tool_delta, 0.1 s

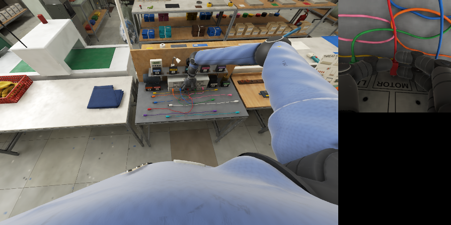R 185 845 766, -1 100 5, -99 0 -10, 5, tips 0 -15 158, 15 10 160, -15 15 160. Base. Camera 878, 0 85 52, 100 0 0

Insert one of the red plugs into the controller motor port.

R496500500500500500495t500514492i500488493m500487493 B500500500
